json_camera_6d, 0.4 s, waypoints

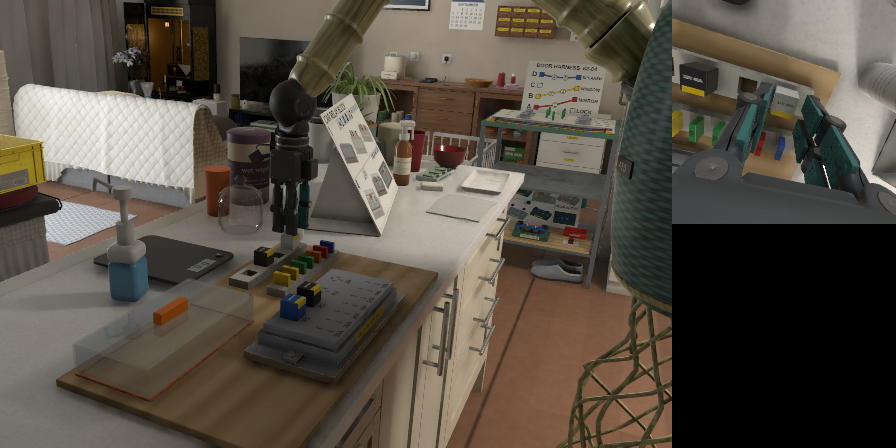R -89 -5 1215, -4 95 32, 42 -27 87, 34. Base. Camera 472, 4 -95 -32
{"arm": {"position": [-0.089, -0.005, 1.215], "rotation": [-0.906, -0.172, 0.386, 0.420, -0.273, 0.865], "gripper": 0.034}, "base": [0.000, 0.000, 0.000]}

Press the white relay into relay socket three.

{"arm": {"position": [-0.091, 0.020, 1.225], "rotation": [-0.906, -0.171, 0.386, 0.420, -0.275, 0.865], "gripper": 0.034}, "base": [0.000, 0.000, 0.000]}
